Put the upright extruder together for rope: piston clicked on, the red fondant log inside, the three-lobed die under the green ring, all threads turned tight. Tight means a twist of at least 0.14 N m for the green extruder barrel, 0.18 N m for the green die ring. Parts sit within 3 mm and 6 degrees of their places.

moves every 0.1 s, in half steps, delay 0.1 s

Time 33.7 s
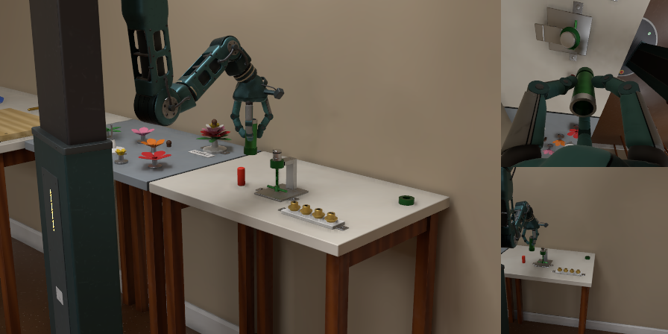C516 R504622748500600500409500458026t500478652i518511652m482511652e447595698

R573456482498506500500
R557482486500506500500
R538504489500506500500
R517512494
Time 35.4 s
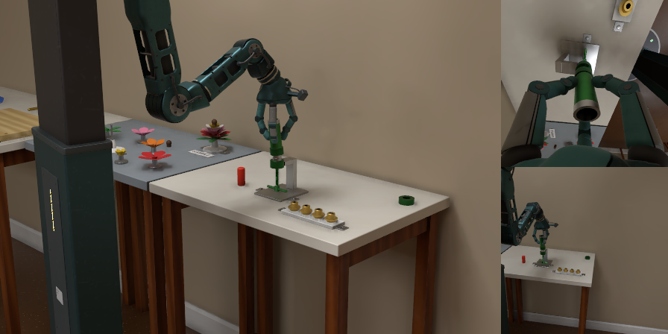C516 R517628745502600500407502463026t500479652i518511652m481511652e451594700

hold
hold
hold
R502498500500512502500t500512494i485491492m515491492
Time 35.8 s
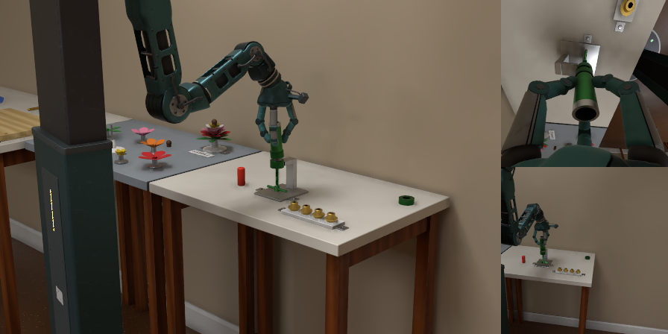C516 R517628745502600500407502463026t500479652i518511652m481511652e451594700

R504498501499528504500t500518490i477486486m523486486
R504498501499558504500t500519490i476486485m524485486
R500500498500586502500t500519490i476486485m524485485
R500498500500600500500m524485485
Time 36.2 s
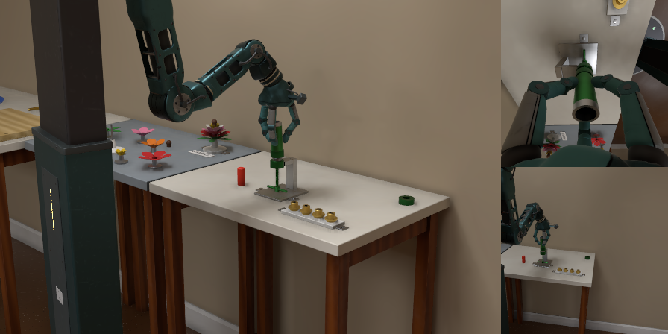C516 R517628745500600500400500492025t500480651i518510652m482511651e454593703

R500500502500604500500t500514493i481489489m518489490
R502500502500606500500t500505498i493496497m507496497
R502500500500598500500t500499500i501500500m499500500
R502498500500562500500t500499500
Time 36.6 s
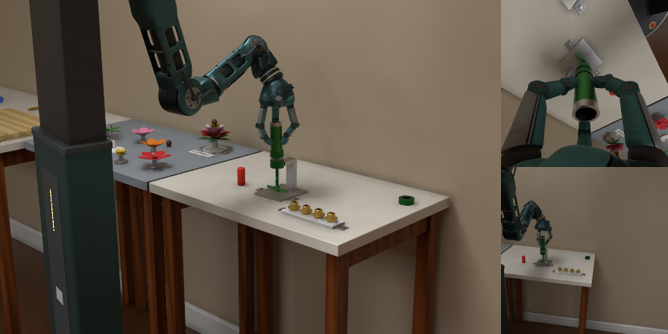C516 R517628745500600500423500563027t500479652i519511652m481511652e460590712

R500498500500514500500t500499500i501501500m499501500
R498500500500456500500t500498500i502501500m499501500
R498500500500412500500m498501500
R498500500500390500500t500498499m499501499
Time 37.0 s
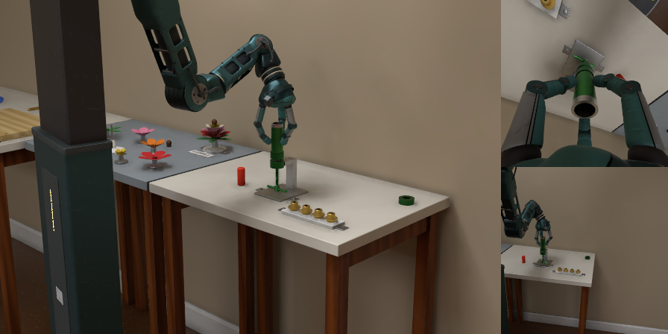C516 R517628745500600500420500560032t500476652i521512652m479512652e458591709

R500500498500386500500t500499500i498499500m501499500
R500500498500386500500t500499501i496498501m503499501
R500500500500394498500t500498501m502499501
R502500500500432498500i496498500m503498500
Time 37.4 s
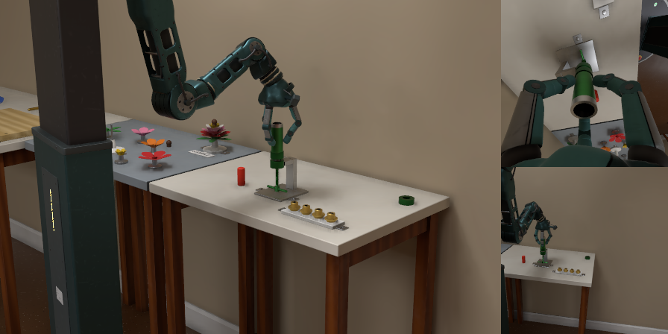C516 R517628745499600500402499482031t500474652i520511653m480512652e452594701

R502498500502482498500i500500499m504498500
R500500500500542500500t500503499i495497498m502499499
R500502500500586502500t500510497i487492494m511494495
R502502500500606500500t500517493i478487488m520489488
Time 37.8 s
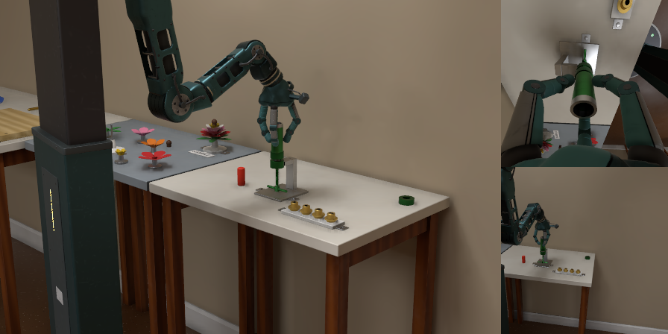C516 R517628745500600500401500483029t500475652i518510653m481511653e453593703

R502500502500612500500t500520490i473485482m526485483
R502498502500612500500t500519491
R504498501498604500500i474485483m525486484
R504498501498568500500
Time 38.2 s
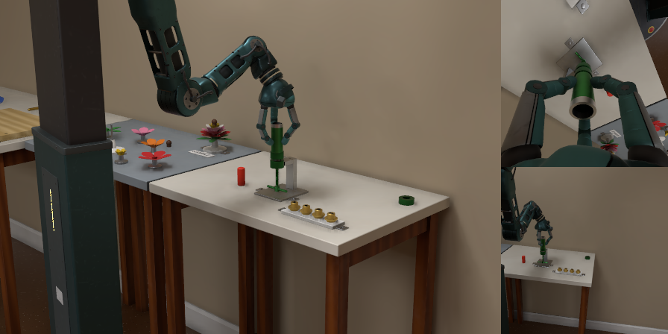C516 R517629745499600501419499559025t500478651i516509652m482510651e460591711

hold
hold
hold
R502498498500504500500t500509496i486492493m513492493
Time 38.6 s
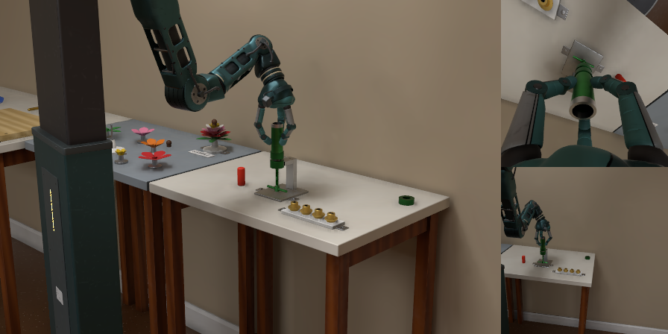C516 R517629745500600500432500574025t500478651i516509652m482510651e461590713

R502498498500508500500t500499500i499500500m501500500
Ri501500500m499500500
R502498498500496500500t500499500i501501500m499501500
R502500498500456500500t500498500m499501500
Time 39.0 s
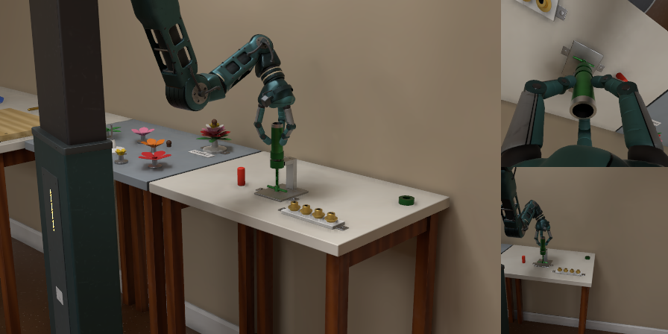C516 R517628745500600500435500576029t500476652i519511653m480511652e461590713

R500500500500412500500i501500499m499501499
R498500498500390500500t500499500
R498500498500386500500t500501501i499499500m502499501
R500500498500386500500t500503501i500500501m502499501
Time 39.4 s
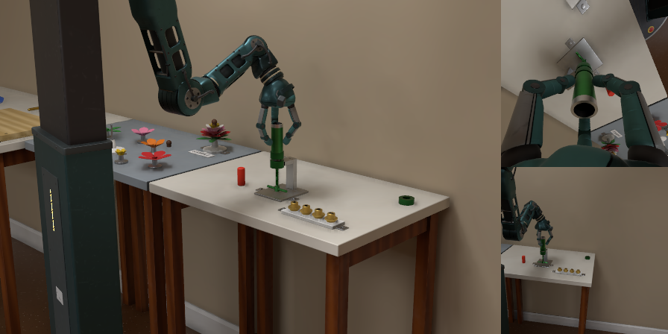C516 R517629745499600500403499522032t500474652i520512652m479512651e455593705

R502500500500396498500t500504501i501500500m503498501
R502500500502434498500t500499500m504497500
R500500500502482498500t500504498i493496497m506497497
R498500498500542500500t500512495i483490492m515491492
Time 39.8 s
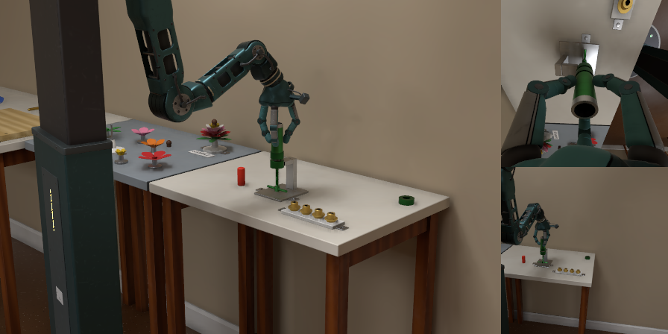C516 R517628745500600500407500463030t500476653i521512653m481511653e452594700

R498500498500588502500t500519491i475486486m523487485
R500500500500610500500t500515493i481489490m519489489
R500500500498614500500t500516492i480488488m521488487
R500498500498614500500t500518492i477487487m523486486
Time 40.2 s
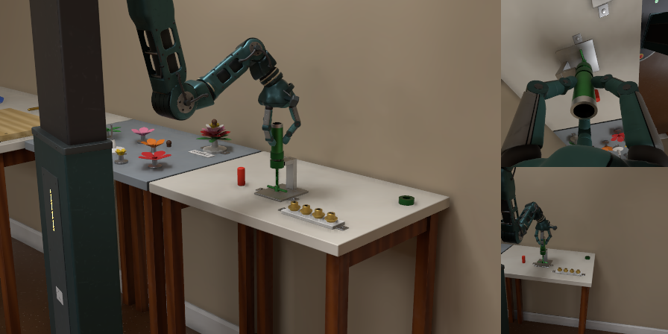C516 R517629745500600500403500525025t500478652i518510652m482510652e456592707

R500498500500606500500t500520490i475485484m525485483
R500498498500568500500
R500498498
Rt500517492i477487487m522487487
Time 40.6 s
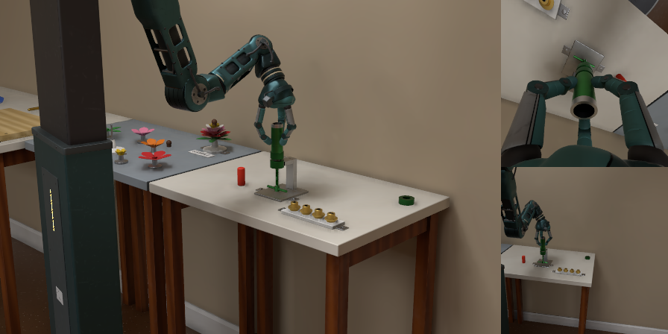C516 R517629745500600500435500576025t500479651i518510652m482510652e462590713

Rt500518491i476486485m524486485
R500498498500500500500t500515493i480489489m520488489
Rt500505498i493496497m507496497
Rt500499500i501500500m499500500
Rt500499500
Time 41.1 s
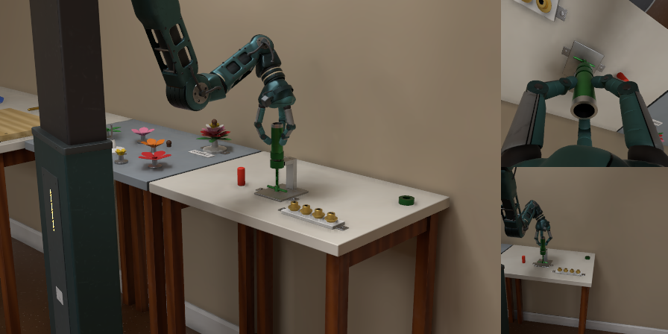C516 R517629745500600500436500577027t500478652i518511652m482511652e462590713

Rt500498500i501501500m499501500
Rt500498500i501501500m499501500
R500500500t500498499i502501499m499501499
Rt500499500
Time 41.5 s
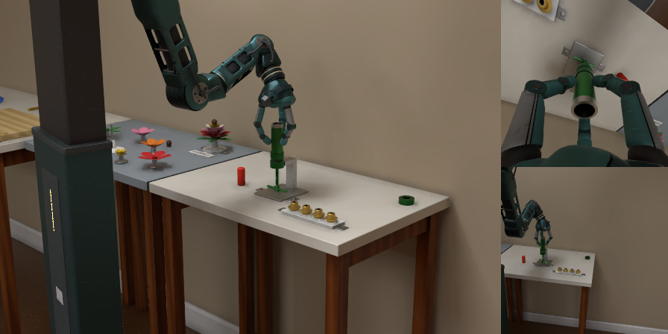C516 R517628745500600500436500576032t500475652i521512652m479512653e462590713

hold
Ri502501500m498501500
Rt500499501i502501501
hold
R500500500500494500500
R500500500500462500500t500499500m499501500
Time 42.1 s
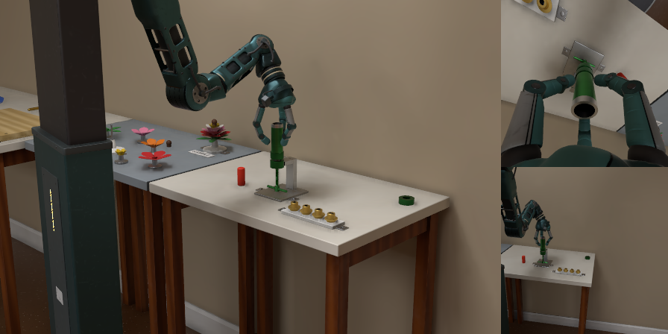C516 R517628745500600500434500575036t500474653i523513652m477513652e462590713

R500500500500426500500t500503500i498499500m501499500
R498500500500410500500t500505500i496498500m503498500
R498500500500412500500t500505500
R500498500500444498500t500505500i496498500m503498500
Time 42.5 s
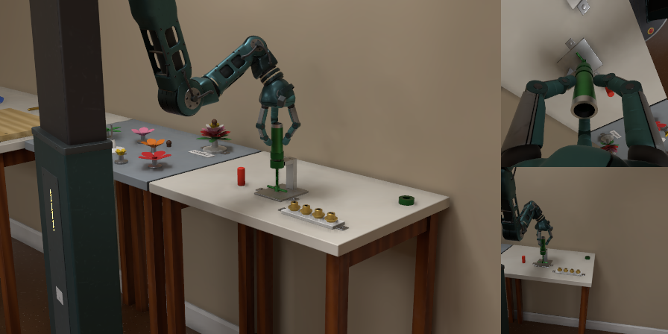C516 R517629745499600499404500526031t500477653i520512652m479512652e456592706

R500500500500488498500t500500499i496498500m503498500
R500502500502540500500t500502499i499500500m501500500
R500500502502576500500t500510496i490494495m510494495
R502500502500560500500t500518492i481489489m519489489
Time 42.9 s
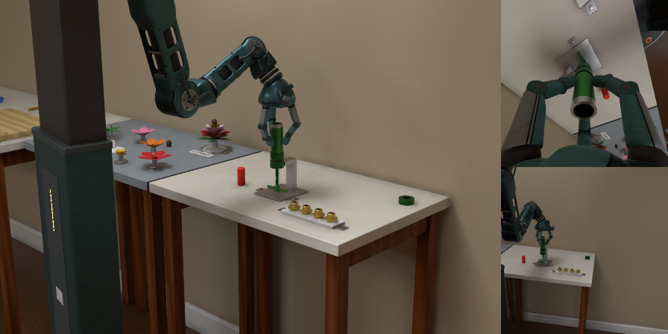C516 R517629745500600501410500545028t500478652i519511652m481511652e457592708

R500500500498524500500t500523488i474485483m525485484
Rt500522489m524486485
hold
R500498500500500500500
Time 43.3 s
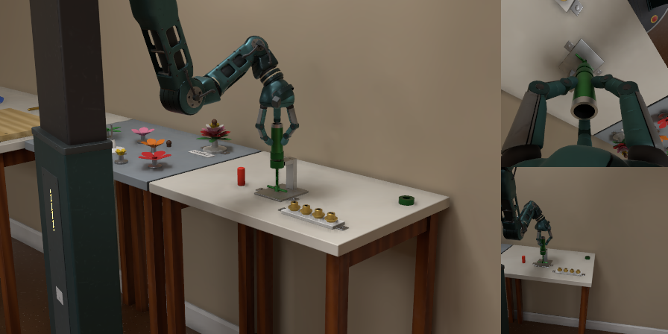C516 R517629745500600500416500554025t500480652i518510652m482511651e458591710

hold
R500498500500514500500
R500498500500536500500
R500498500500538500500
R500498500500522500500
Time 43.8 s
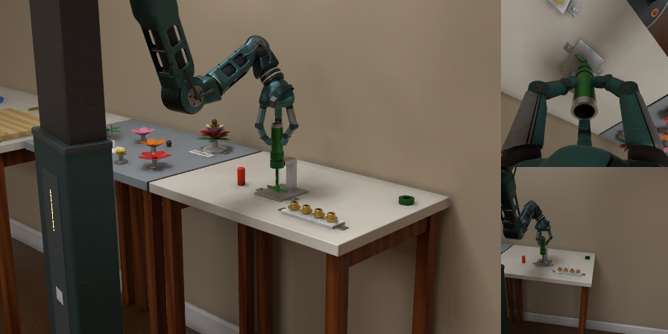C516 R517629745500600500425500567025t500480652i518510652m482511651e460590712

hold
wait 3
R500496500
hold
hold
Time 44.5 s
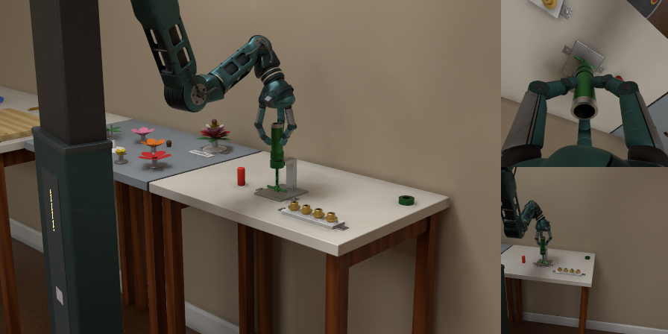C516 R517629745500600500429500571025t500480652i518510652m482511651e461590712

R500494500t500511495i487492493m512493494
Rt500499500i499500500m501500500
R500494500i501500500m499500500
Rt500499500i501501500m499501500
Rt500499499i501501499m499501499
Rt500498499i501501499m498501499
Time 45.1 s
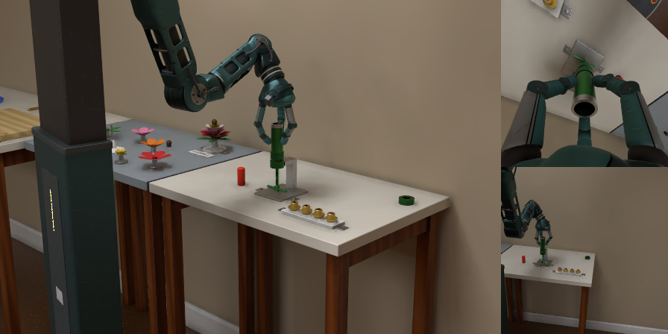C516 R517628745500600500429500571030t500477652i520512652m480512652e461590712

Rt500493500i506503500m494503500
Rm494503501
Rm496502501
R498502500
